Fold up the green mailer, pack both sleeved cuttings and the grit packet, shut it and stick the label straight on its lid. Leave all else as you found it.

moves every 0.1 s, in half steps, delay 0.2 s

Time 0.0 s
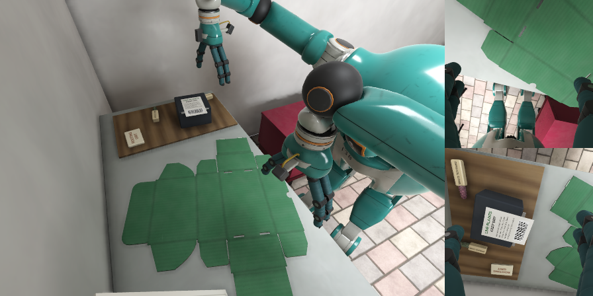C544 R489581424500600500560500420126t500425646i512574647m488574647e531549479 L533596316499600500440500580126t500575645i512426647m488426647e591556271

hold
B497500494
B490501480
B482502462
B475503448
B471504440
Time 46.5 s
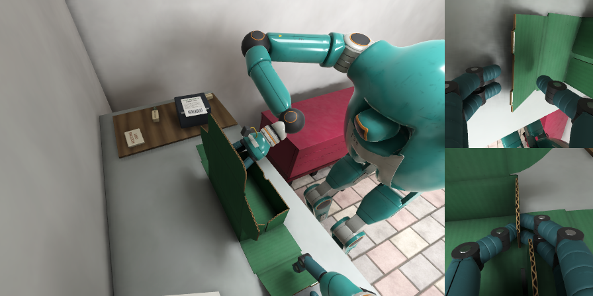C544 R499626357419552473467498595000t500493645i512506646m488506647e525568440 L538625281481587546467450580041t500530646i512472646m488471646e623575252

L482498539504500502500
L489492523
L494482508506500502500
L498466506506500504500
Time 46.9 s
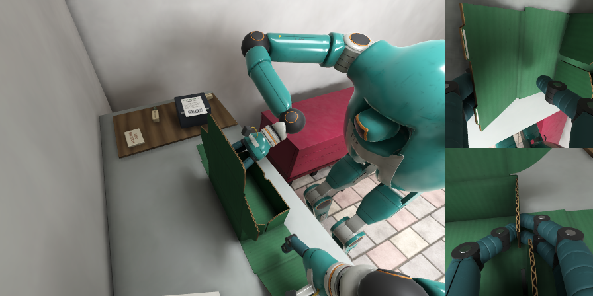C544 R499626357419552473467499595000t500493645i512506646m488507647e525568440 L534626291480586547467449580041t500530646i512472646m488471646e619577254

L496454506508500504500
R502518504 L493442514510500505500
L489436525511500509500
L486438537509500512500e500478500
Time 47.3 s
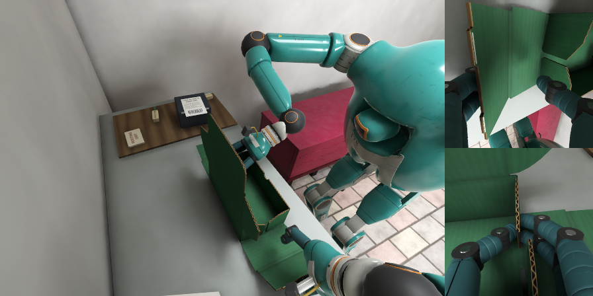C544 R499626357419552473467499595000t500493645i512506646m488507647e525568440 L533619293479583551468445577042t500530646i512471647m488471647e619576254

L482442543507500512500i500501500
L483452549501502512500m500501500
L481460553497502512500t500502500i500501500m500501500
L479472557495500510500i500501500m500500501
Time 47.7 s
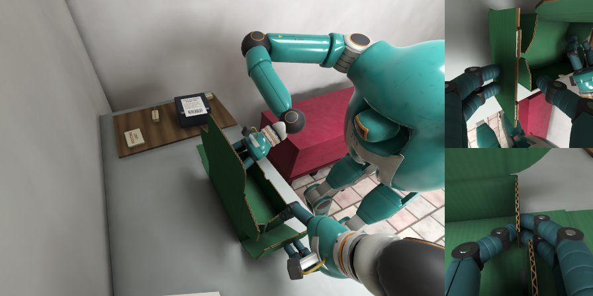C544 R499626357419552473467499595000t500493645i512506646m488507647e525569440 L531607299473579556472438574042t500530646i512470647m488470647e619572254

L478482561492498506500t500503500i500498500m500498500
L476498562488498501500m500498500
L475514558486498497500t500504500i500496500m500497499
L481526547486498495500i500496500m500496500
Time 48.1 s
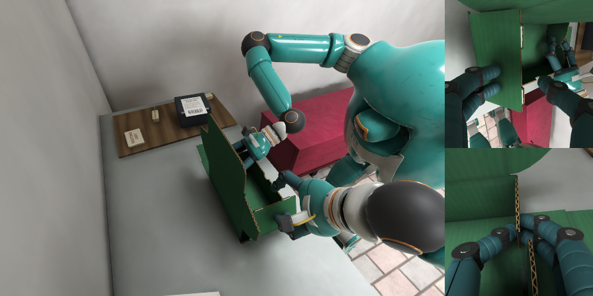C544 R499626357419552473467499595000t500493645i512506646m488507647e525569440 L526599312467578553477439576044t500531646i512471647m488469647e614569257

L486532533488498495500t500504500i500496500m500494500
L491532517490498497500t500504500i500496500m500492500
L496530506494500496500i500496500m500492500
L498520502498500498500t500505500i500495500m500489500
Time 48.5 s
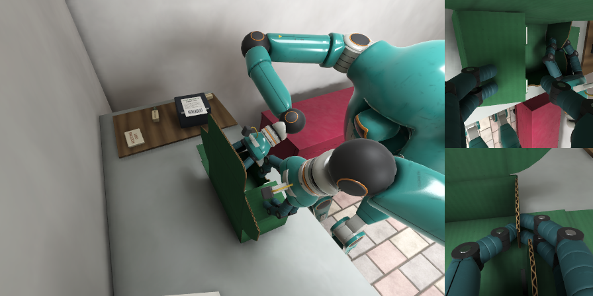C544 R499626357419552473467499595000t500493645i512506646m488507647e525569440 L522603322469584544475448581051t500535646i512466647m488467646e605568262

L500506496502500500500m500489501
L509488477512502505500t500506500i500494500m500486501
L519474455523502509500t500503500i500496500m500487501
L528470430529502508500t500506500i500494500m500485500
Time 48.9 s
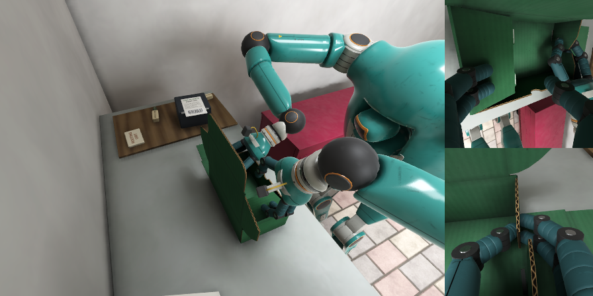C544 R499626357419552473467499595000t500493645i512506646m488507647e525569440 L522606324470586541474451583059t500539646i512462647m488464646e603568263

L529476418531504508500t500504500
L525496410532504504500t500506500i500494500m500489499e558524473
L515518407534502498500t500505500i500494500m500495499e539532484
L493534418532502496500t500506500i500493500m500501500e508540498
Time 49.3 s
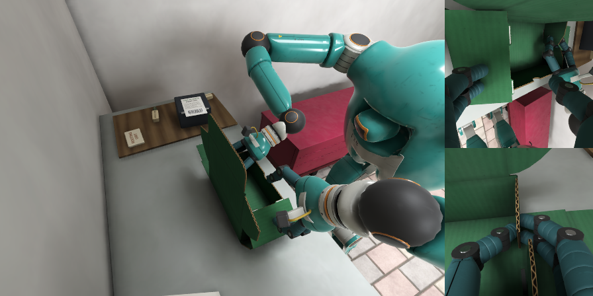C544 R499626357419552473467499595000t500493645i512506646m488507647e525569440 L527600311466575557479435573076t500545646i512456647m488448646e616572255

L472548434528502496500t500505500
L457552454522500499500t500506500i500494500m500501501
L452554473516500503500t500505500
L460550494508500504500
